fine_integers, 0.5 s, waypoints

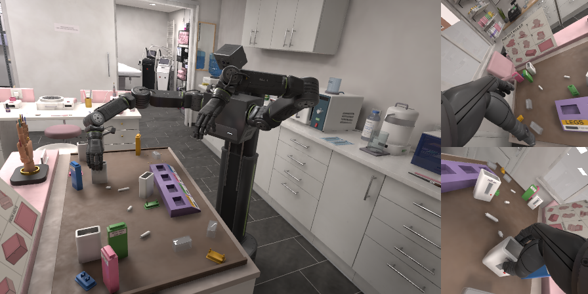R 639 -273 926, 0 0 -100, 53 85 0, 31, tips 13 17 104, 17 61 105, 3 61 104, -11 61 102, -23 61 92. L 533 199 1184, 0 0 -100, -100 0 0, 81, tips 13 10 103, 18 -89 104, 3 -90 105, -11 -90 102, -24 -88 86. Base. Camera 1205 694 1452, -79 -50 -35, -57 82 10
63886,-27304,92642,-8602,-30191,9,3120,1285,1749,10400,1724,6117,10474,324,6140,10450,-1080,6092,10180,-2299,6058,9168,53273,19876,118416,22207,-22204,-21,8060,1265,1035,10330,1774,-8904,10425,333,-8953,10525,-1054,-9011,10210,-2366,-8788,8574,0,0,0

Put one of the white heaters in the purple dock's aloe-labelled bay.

61561,-22165,96996,-12428,-28833,-66,1620,1396,3556,9982,1681,5155,10279,336,5689,10349,-1043,5976,10224,-2264,6072,9166,53355,19808,118392,22209,-22204,-13,8060,1265,1035,10330,1774,-8904,10425,333,-8953,10525,-1054,-9011,10210,-2366,-8787,8574,-20,42,2
